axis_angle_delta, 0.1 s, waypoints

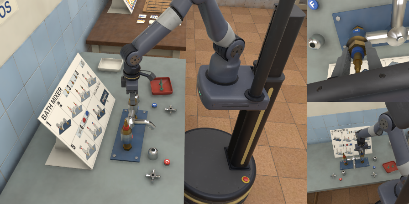R 495 209 951, 0 -1 -100, -5 100 -1, 29. Base. Camera 430 1111 1732, -2 -75 -66, -100 1 2

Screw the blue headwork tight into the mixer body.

position: 0.0 0.0 0.0; rotation: 0.01 -0.02 -1.00 25.5; gripper: 0.0
base: 0.0 0.0 0.0
